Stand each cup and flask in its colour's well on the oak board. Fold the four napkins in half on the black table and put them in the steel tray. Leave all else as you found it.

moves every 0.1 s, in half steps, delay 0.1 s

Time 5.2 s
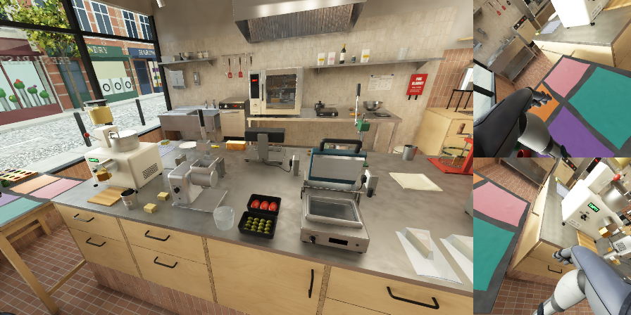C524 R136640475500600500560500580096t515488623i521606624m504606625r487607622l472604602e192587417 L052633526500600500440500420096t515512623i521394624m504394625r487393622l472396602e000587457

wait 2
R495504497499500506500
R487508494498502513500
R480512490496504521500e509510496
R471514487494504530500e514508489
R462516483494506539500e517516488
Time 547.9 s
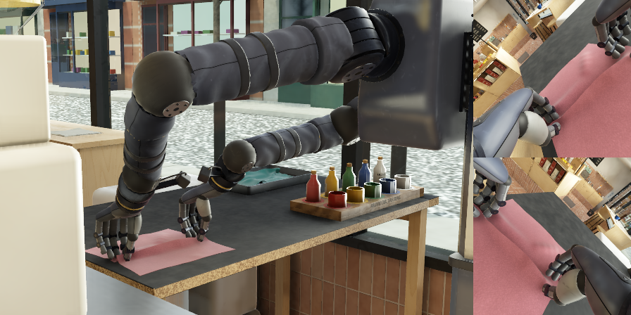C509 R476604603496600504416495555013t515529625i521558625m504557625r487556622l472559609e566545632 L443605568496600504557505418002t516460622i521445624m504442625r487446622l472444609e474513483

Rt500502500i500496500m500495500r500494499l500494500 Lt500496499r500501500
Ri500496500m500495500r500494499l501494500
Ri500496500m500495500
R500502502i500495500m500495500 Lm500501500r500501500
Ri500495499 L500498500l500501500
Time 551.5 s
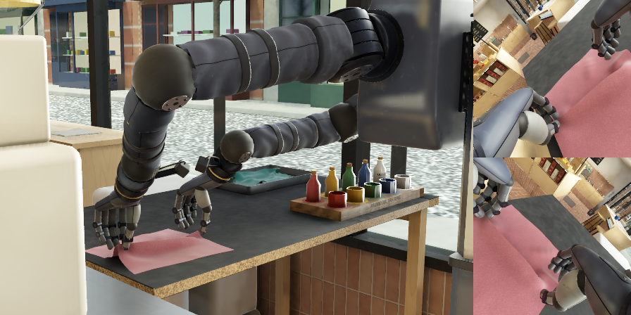C509 R476599602497600503416496555041t515519624i521575625m504575625r487576621l472577610e565543633 L442599569496600504557505418000t516459622i521445624m504444624r487448622l472446609e475510481

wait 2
R500502500
R500508500
R500512498
R502512500
R500512500e500498502
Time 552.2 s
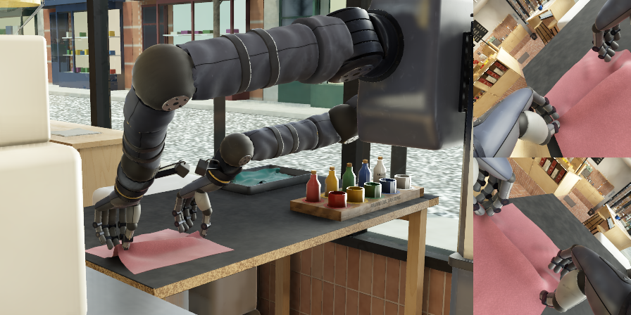C509 R476602602497600503416496555042t515518624i521575625m504575625r487576621l472578610e565544632 L442599569496600504557505418000t516459622i521445624m504444624r487448622l472446609e475510481

R500512502
R500510500
R502510500
R500508500
hold
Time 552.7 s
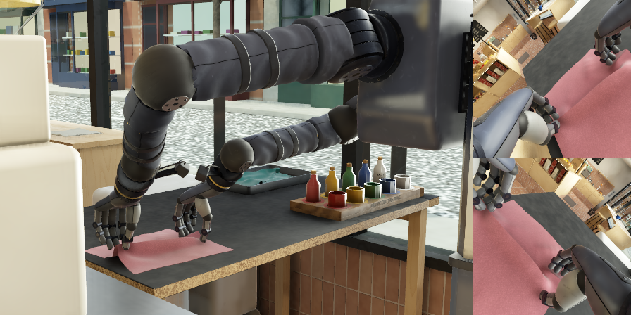C509 R476604602497600503416496555042t515518624i521575625m504575625r487576621l472578610e565544631 L442599569496600504557505418000t516459622i521445624m504444624r487448622l472446609e475510481

R502504500
hold
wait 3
R498504502500500500500t500504500i500498500m500499500r500494500l500494500
R496504504498500498500t501508499i500496499m500498499
Rt501510498i500495499m500497499
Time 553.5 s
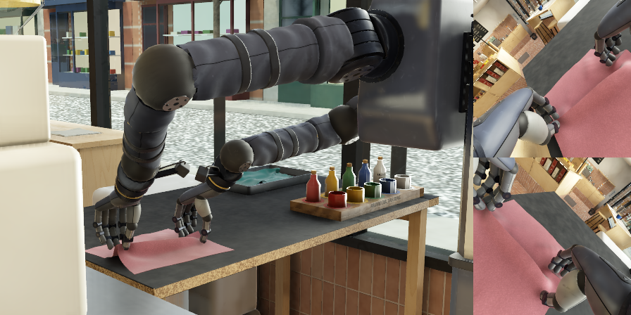C509 R476605602498600502416498555040t515519624i521573625m504575625r487571621l472573610e565544631 L442599569496600504557505418000t516459622i521445624m504444624r487448622l472446609e475510481

R496504506t501510499r500498500
R496502504500500500500i500498500m500498500l500499500
R498502504t500506499i500498500r500498500l500498500
R498502504t500506499i500498500m500498500r500498500l500497500
R498502504i500498500m500498500r500498500
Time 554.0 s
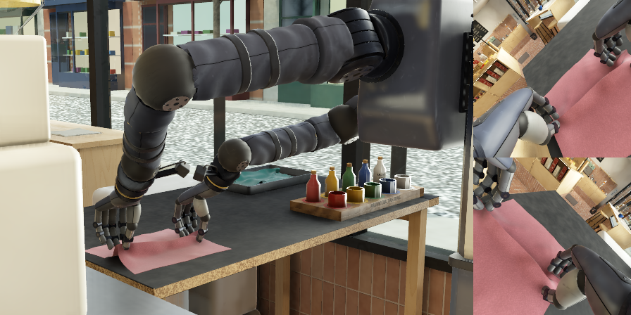C509 R475605603499600501416498555028t515527623i521569625m504571625r487568621l472570610e565544631 L442599569496600504557505418000t516459622i521445624m504444624r487448622l472446609e475510481

R498502504t500505499i500498500m500498500r500498500
R496502504m500498500l500499500
Ri500498500r500498500l500498500
R496500502t500504500m500499500
R498500504t500504500m500499500
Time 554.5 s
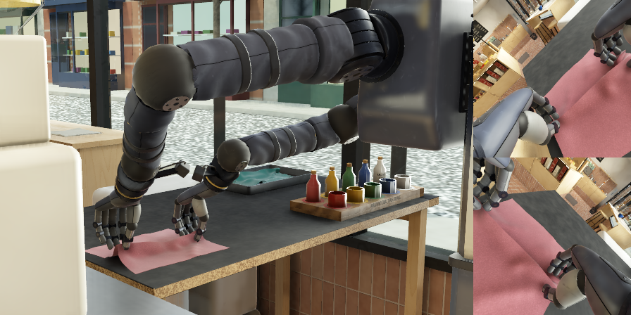C509 R474605604499600502416498555022t515530623i521566625m504569625r487565621l472567610e565544631 L442599569496600504557505418000t516459622i521445624m504444624r487448622l472446609e475510481

R498500502t500504500i500499500m500498500r500498500l500498500
Rt500504499i500498500
Rt500504499i500498500m500498500r500498500l500498500
Ri500498500m500498500r500498500l500498500
R500500500t500502500
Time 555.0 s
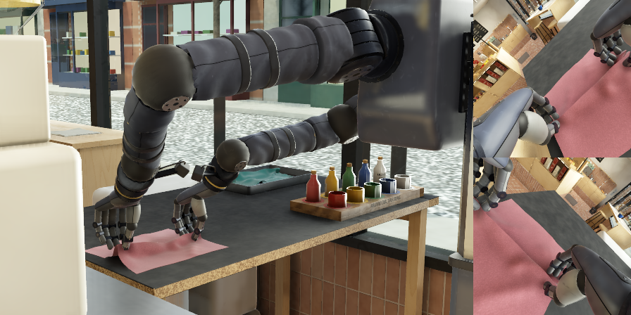C509 R474605604499600502416498555014t516535622i521563625m504565624r487562621l472564610e565544631 L442599569496600504557505418000t516459622i521445624m504444624r487448622l472446609e475510481

Rt500502500i500498500
Rm500498500r500499500l501499500
Rt500502500i500498500r500498500l501498500
hold
Rt500502500i500498500m500498500r500498500l500498500
Rt500502500r500498500
Ri500498500m500498500l500498500
Rt500502500i500498500r500498500
Ri500498499m500498500l500498500
Rt500503499i500497499m500498500r500498500
Rt500504499i500497499m500498500l500498500
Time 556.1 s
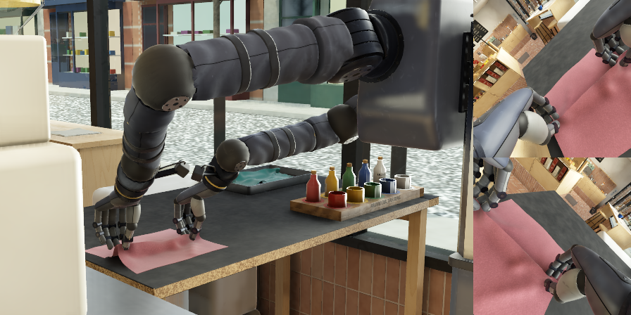C509 R474605604499600502416498555004t516540622i521558624m505560625r487557621l473559610e565544631 L442599569496600504557505418000t516459622i521445624m504444624r487448622l472446609e475510481

R500498500
Rm500498500r500499500
Ri500498500r500499500
Ri500498500r500499500l500499500
Rt500503499m500498499r500499500
Ri500497499r500499500
Rr500499500l500499500
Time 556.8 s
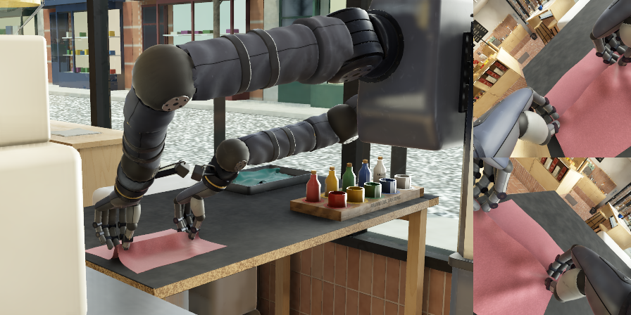C509 R474605604499600502416498555000t516542622i521557624m505558624r487555621l472557610e565544631 L442599569496600504557505418000t516459622i521445624m504444624r487448622l472446609e475510481

hold
hold
R502498500
R502496500
R500494502
R500492500
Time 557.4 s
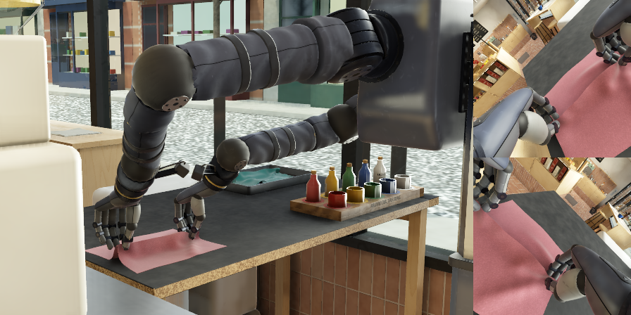C509 R474604604499600502416498555000t516542622i521556624m505558624r487554621l472556610e565544631 L442599569496600504557505418000t516459622i521445624m504444624r487448622l472446609e475510481

R500492500
R500490500
R500490500
R502490500
R502490502
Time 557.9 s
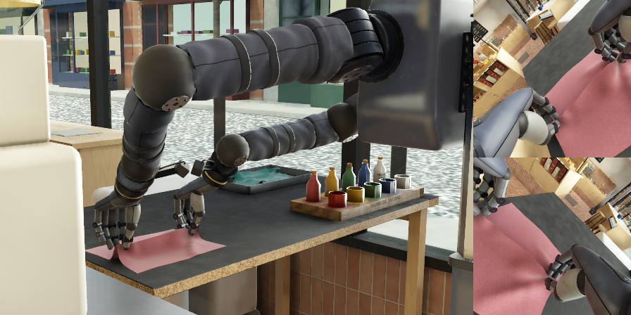C509 R474602604498600502416498555000t516542622i521556624m505558624r487554621l472556610e564543632 L442599569496600504557505418000t516459622i521445624m504444624r487448622l472446609e475510481

R500490502
R500492500
R500494498
R500496500
hold
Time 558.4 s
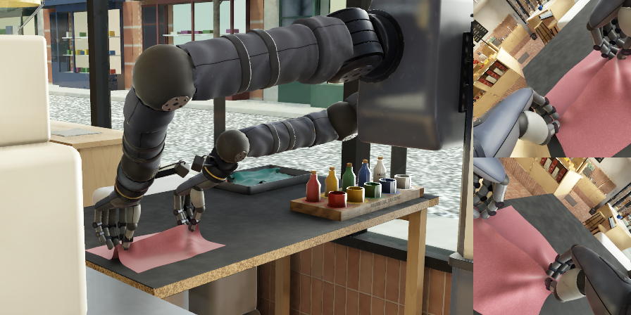C509 R474600604499600502416498555000t516542622i521556624m505558624r487554621l472556610e564542632 L442599569496600504557505418000t516459622i521445624m504444624r487448622l472446609e475510481

hold
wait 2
R502494500 L502494500
R504488500 L502488500
R504482502 L502482500
R504478502 L504480500
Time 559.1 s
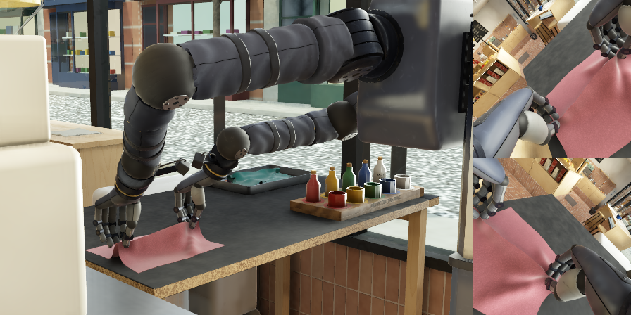C509 R474597604499600502416498555000t516542622i521556624m505558624r487554621l472556610e564542633 L443597569496600504557505418000t516459622i521445624m504444624r487448622l472446609e475509480

R506476500 L504476500
R506474500e498486512 L504476500
R506474500 L504474500
R506474500 L504474500
R506474502498502498500 L504474500
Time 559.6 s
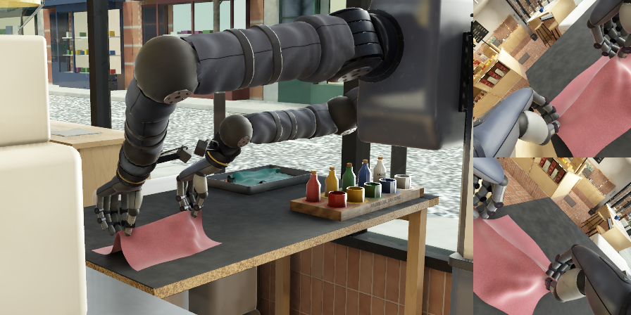C509 R476590604498600502416498555000t516542622i521556624m505558624r487554621l472556610e564539636 L444590569496600504557505418000t516459622i521445624m504444624r487448622l472446609e477507477

R508474502 L506474500500502498500
R510474500 L506476498
R510474500 L508476498
R512476500e500486514 L510476498
R514478498e500480518 L510476500
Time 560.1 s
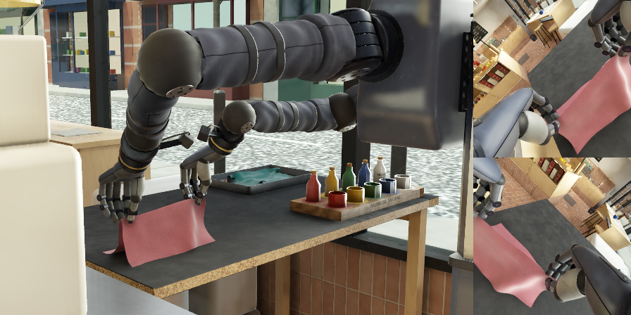C509 R478583604499600501417499556000t516542622i521556624m505558624r487554621l472556610e565536639 L445584568497600504556505418000t516459622i521445624m504444624r487448622l472446609e478505475

R516478498500502500500e500480518 L514478500500502500500
R518480500e500480516 L516478498
R520482498e502488514 L516480498
R520482496500502500500e504494512 L518482498500502500500
R522484498 L520484498
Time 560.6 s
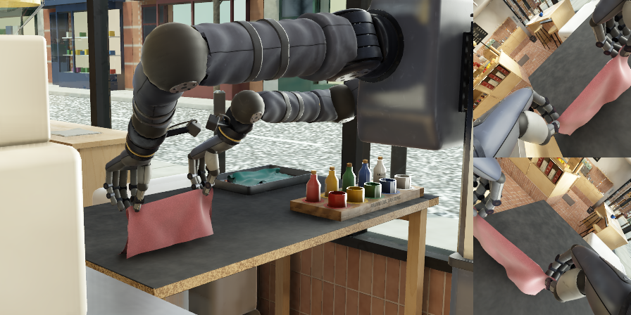C509 R483578604499600501418498557000t516542622i521556624m505558624r487554621l472556610e565533644 L450578568497600504555505417000t516459622i521445624m504444624r487448622l472446609e480503472

R522484498 L520484498
R522486496 L520484498500502500500
R522486496500502500500 L520486498
R518488498 L518488498
R516490498 L514490498
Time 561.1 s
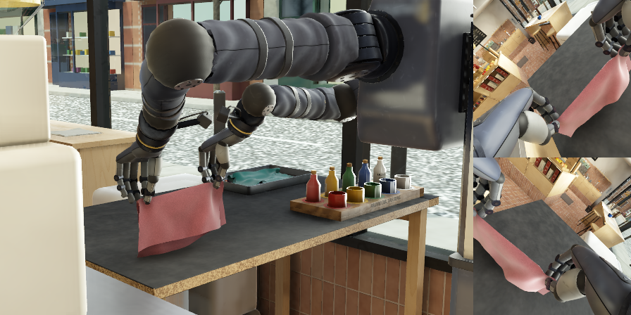C509 R489574603499600501418498558000t516542622i521556624m505557624r487554621l472556610e567532646 L455574567497600504554505416000t516459622i521445624m504444624r487448622l472446609e482502469

R512492498 L510492500500502500500
R508494498 L508494500
hold
hold
hold
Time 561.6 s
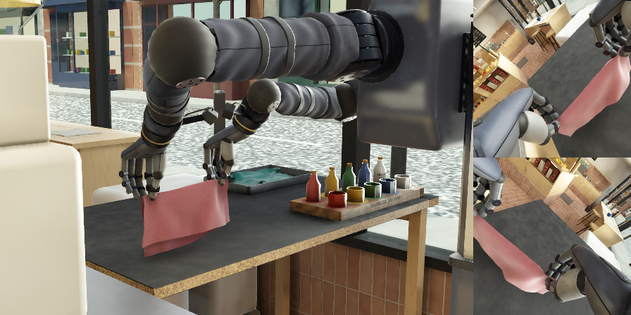C509 R491573602499600501418498558000t516542622i521556624m505557624r487554621l472556610e567532647 L457573567497600504554505416000t516459622i521445624m504444624r487448622l472446609e483501469

hold
hold
hold
hold
hold
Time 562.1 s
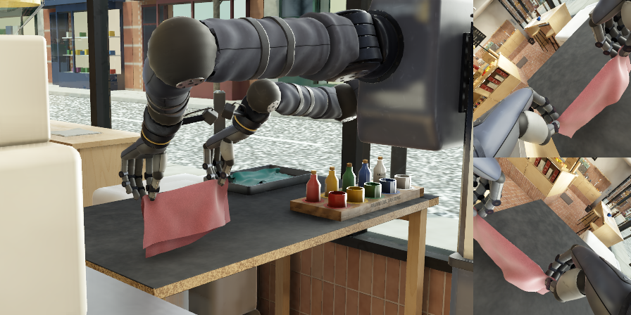C509 R491573602499600501418498558000t516542622i521556624m505557624r487554621l472556610e567532647 L457573567497600504554505416000t516459622i521445624m504444624r487448622l472446609e483501469

hold
hold
hold
hold
hold
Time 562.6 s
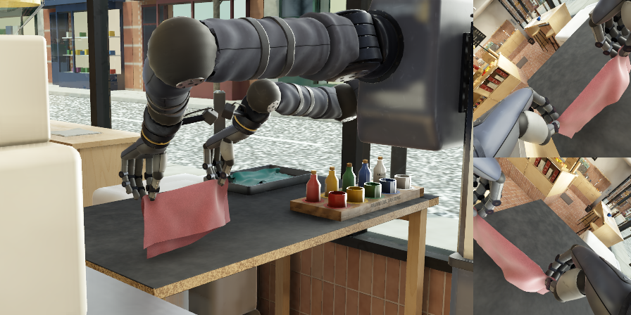C509 R491573602499600501418498558000t516542622i521556624m505557624r487554621l472556610e567532647 L457573567497600504554505416000t516459622i521445624m504444624r487448622l472446609e483501469

hold
hold
R498504504 L498504502
R494510508500502500500 L494510506
R492514510 L490516510
R490518512 L488518512
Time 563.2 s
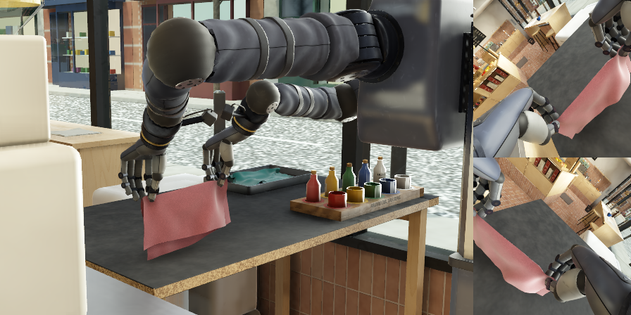C509 R490574603499600501419498559000t516542622i521556624m505557624r487554621l472556610e567533647 L456574568497600504554505416000t516459622i521445624m504444624r487448622l472446609e481502470

R488518514502500500500 L488518512
R488518516 L488518514
R486518514 L486518514
R486520516 L484518516e484502522
R486520516 L484518516
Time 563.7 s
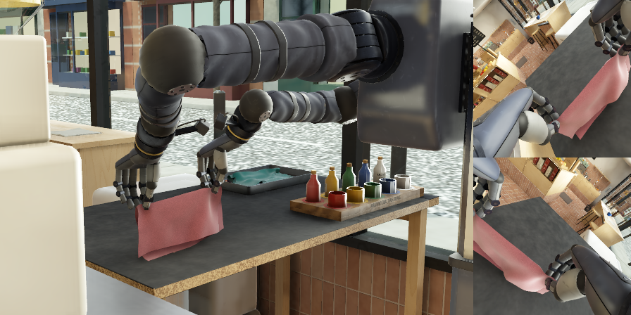C509 R486579607499600502419498559000t516542622i521556624m505557624r487554621l472556610e568534646 L452580572497600504554505416000t516459622i521445624m504444624r487448622l472446609e478504476

R484520518 L484518518
R484518518 L486520516
R486518516 L484518516
R486518516 L484518516
R484520516 L484520514
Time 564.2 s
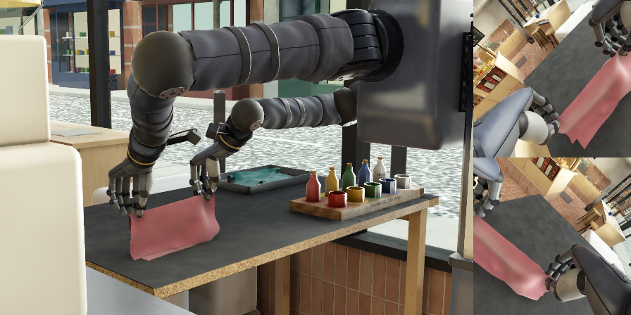C509 R482585612499600502419498559000t516542622i521556624m505557624r487554621l472556610e568535645 L448585576497600504553505416000t516459622i521445624m504444624r487448622l472446609e474507482

R484520516e496498498 L484520516
R486518516 L484518516
R484518518 L484518516
R484520516 L484520516
R486520516 L484520516
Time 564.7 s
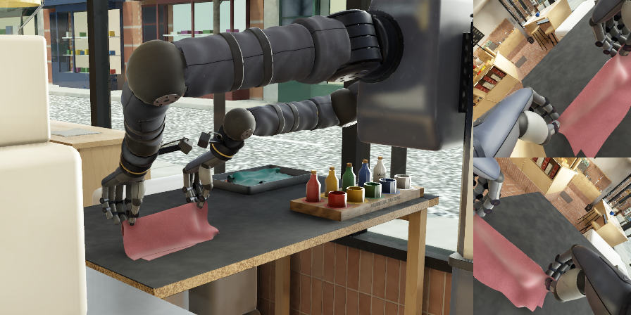C509 R477590616499600502419498559000t516542622i521556624m505558624r487554621l472556610e567536644 L443590581497600504553505416000t516459622i521445624m504444624r487448622l472446609e471510488

R486518516 L484518516
R486518516 L484518516
R484518516 L484520516
R484520518 L484520516
R486518518 L486518516
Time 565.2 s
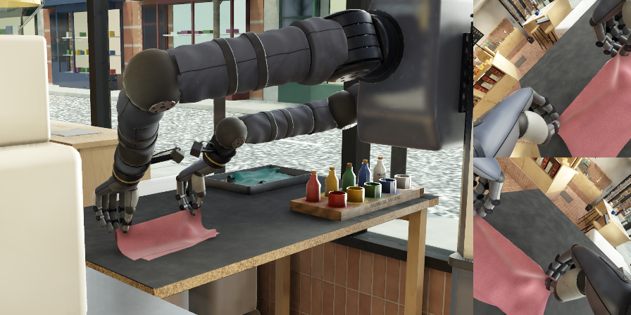C509 R473596621499600502419498559000t516542622i521556624m505557624r487554621l472556610e566537641 L438596585497600504553505416000t516459622i521445624m504444624r487448622l472446609e469513494

R486518516 L486518514
R486516514 L486516514
R488514514 L486512514
R488510512 L488510512
R490508510 L488508510
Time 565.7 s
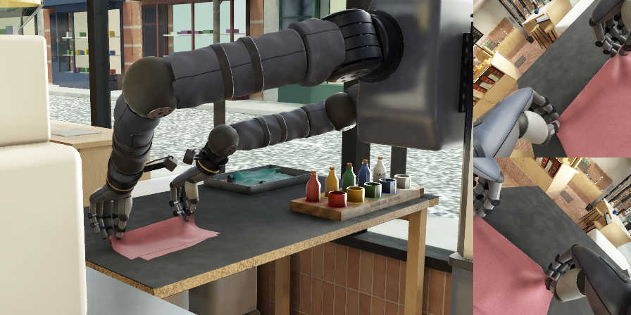C509 R469600625499600502419498559000t516542622i521556624m505558624r487554621l472556610e564537638 L434601589497600504553505416000t516459622i521445624m504444624r487448622l472446609e468515500

R490506512 L488506510
R490506512 L488506512
R490506512 L490506512
R490506512 L488506510
R490506510 L488504510
